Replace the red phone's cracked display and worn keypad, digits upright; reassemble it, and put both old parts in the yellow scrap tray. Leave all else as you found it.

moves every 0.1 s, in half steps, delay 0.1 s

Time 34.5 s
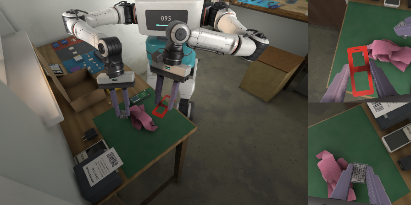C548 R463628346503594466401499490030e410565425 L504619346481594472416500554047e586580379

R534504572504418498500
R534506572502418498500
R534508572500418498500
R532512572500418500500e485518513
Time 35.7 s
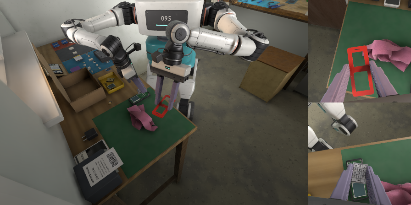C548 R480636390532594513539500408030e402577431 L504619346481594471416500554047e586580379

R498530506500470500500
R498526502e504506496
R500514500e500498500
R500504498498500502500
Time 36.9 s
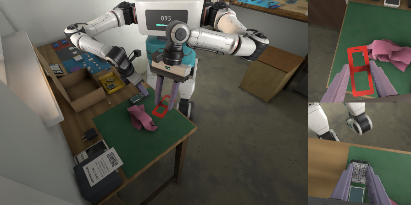C548 R480644392528594521560500420030e405581428 L504619346481594472416500554047e586580379

R500506500
hold
hold
R500502500500500500510
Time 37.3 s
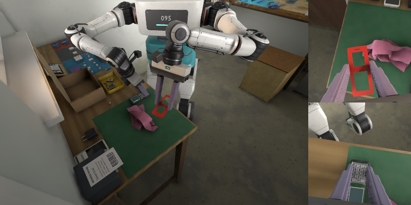C548 R480645392528594521560500420030e405581428 L504619346481594471416500554047e586580379

R500502500500500500509
hold
hold
R500500500500500500520 L498502502500502500500
R500488500 L485504515498510502500
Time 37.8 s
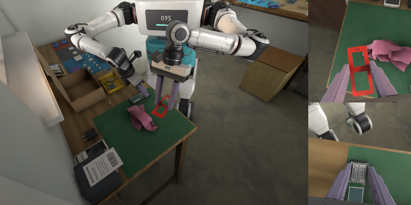C548 R480645392528594521560500420039e405581428 L504619346481594471416500554047e586580380

R498474500498502500500 L470510533498518504500
R496458502492510502500 L463520554498526504500
R490446505484520505500 L462530574500530502500
R473438517478528509500 L458532582500528502500
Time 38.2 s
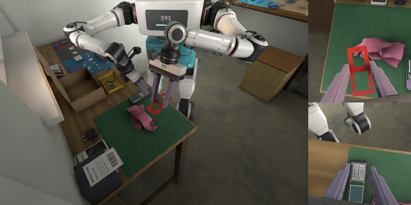C548 R480639392528594518557498418056e404578429 L498622353476593473424499565047e586582380

R456440532475534513500 L456530584500524502500
R446454545473536515500 L448526581500518500500
R439466553473538517500 L442524577502512498500
R437472553475538519500 L436524571502508498500
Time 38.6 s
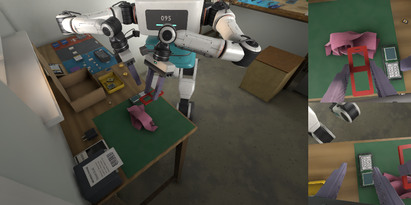C548 R469626400519598489533483407060e391569447 L487629373471593478438499578047e576587379

R443472547479534519500 L435528561502506498500
R458474534485526515500e490476534 L448534543502502498500
R473480523491518512500e495478518 L465538526502500498500
R485490511e500486508 L483536511
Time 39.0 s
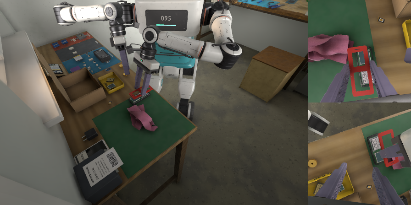C548 R459621409504596472515472405060e388565455 L475635384472594480440500580047e565588380

Re502496500 L496528502
R500500500502500500500 L500514500
hold
L500500500
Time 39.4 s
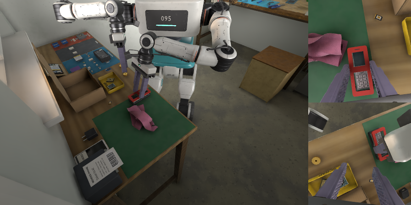C548 R457619410500596471512471405060e387563457 L473641386472594480440499580047e563591381

hold
L500502500
L498510500498498498500
L498516500498496498500
L498514500
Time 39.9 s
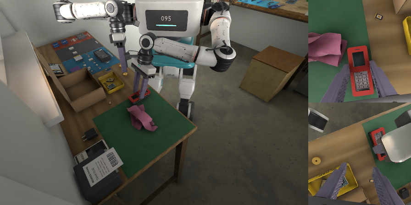C548 R457619410500596471512471405060e387563456 L473643386473594479439500579047e562592381

L500512500
L500512500
L500514500
L500520500
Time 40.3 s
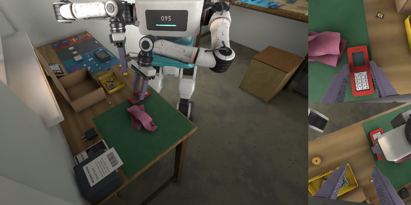C548 R457619410500596471512471405060e388563456 L472644386473594479439500579047e562593381

R500502498 L500524498
hold
hold
L500514500
L500506500
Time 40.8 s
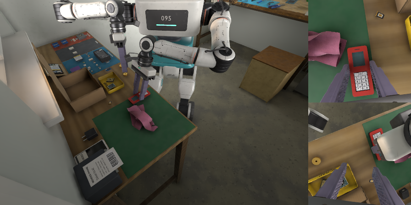C548 R457619410500596471512471405060e388563456 L472645386473594478439500579047e562593381

L500498500
L500492500
L500492500
hold
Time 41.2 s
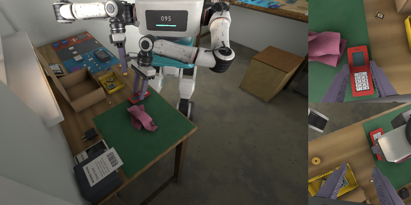C548 R457619410500596471512471405060e388563456 L472644386473594479439500579047e562593381

L500498500
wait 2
L500504500
L500508500
hold
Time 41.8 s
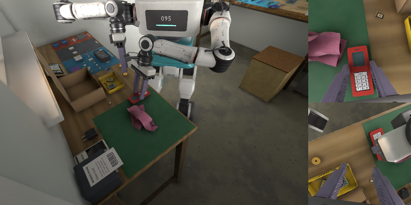C548 R457619410500596471512471405060e388563456 L472645386473594479439500579047e562593381

L500504500500500500517
hold
hold
L502502500
hold
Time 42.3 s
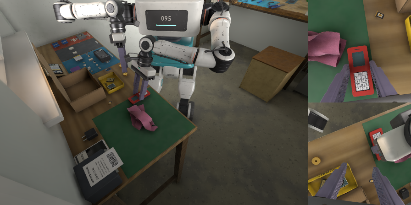C548 R457619410500596471512471405060e388563456 L472645386473594479439500579047e562593381

hold
L500498500500500500516
L500486500
L500470498
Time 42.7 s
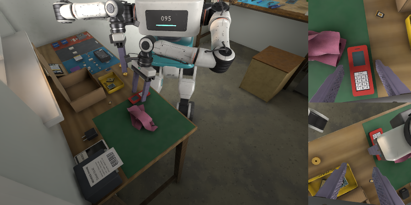C548 R457619410500596471512471405060e388563456 L472645386473594479439500579080e562593381

L506452494500500502500
L513436487502500504500
L523426475
L530426469500500498500
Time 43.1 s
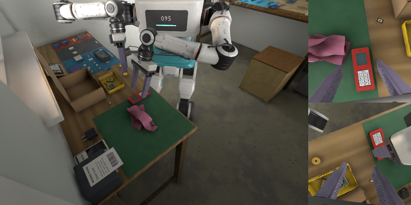C548 R457619410500596471512471405060e388563456 L474635384472594479439499579080e564588380

L525440475500500494500
L517458483500500494500
L507480490
L502496496
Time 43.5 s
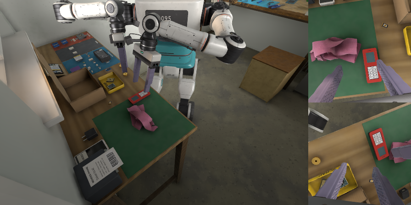C548 R457619410500596471512471405060e388563456 L479621379474594480439500579080e567581379

L500500500
hold
hold
hold
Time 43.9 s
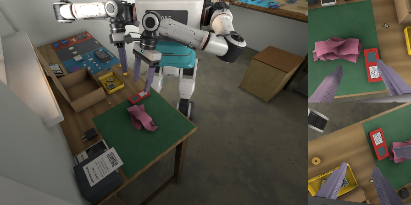C548 R457619410500596471512471405060e388563456 L479621378474595480439500579080e567580379

hold
hold
hold
hold
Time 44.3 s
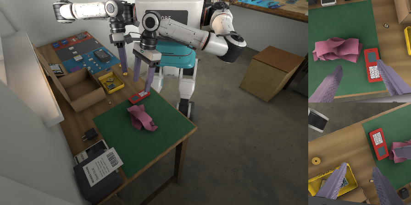C548 R457619410500596471512471405060e388563456 L479621378474594480439500579080e567580379

done
